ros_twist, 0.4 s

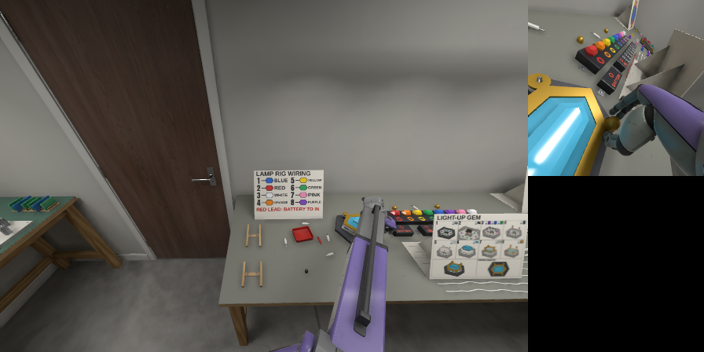R 498 -572 938, -1 1 -100, -22 -98 0, 31, tips 14 24 122, 24 70 123, 6 71 123, -8 29 71, -18 31 64. Base. Camera 42 151 1703, 80 -17 -57, -21 -98 0

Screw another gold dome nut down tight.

twist: {linear: {x: 0.000, y: 0.000, z: 0.000}, angular: {x: 0.00, y: 0.01, z: 1.89}}
gripper: {position: 0.029}
thumb: {thumb_x: 0.002, thumb_y: 0.004, thumb_z: 0.000}
index: {index_x: 0.000, index_y: 0.000, index_z: 0.000}
middle: {middle_x: 0.000, middle_y: 0.000, middle_z: 0.000}
ring: {ring_x: -0.003, ring_y: 0.003, ring_z: 0.010}
little: {little_x: 0.000, little_y: 0.000, little_z: 0.000}
cmd_vel: {linear: {x: 0.000, y: 0.000}, angular: {z: 0.000}}
